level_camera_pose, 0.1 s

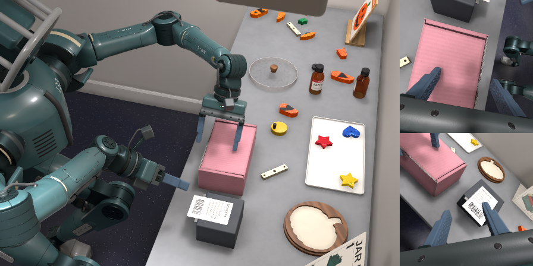R -48 1008 832, 80 60 8, 48 -55 -69, 55. L 53 1035 998, -16 90 -41, -97 -6 25, 88. Base. Camera 1127, 0 71 71, 100 -1 0
R488752458580560508548445431055 L513759499484590459403494525088 B500500500

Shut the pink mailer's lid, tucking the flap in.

R488753457581559500548434442055 L514760499483590459403493525089
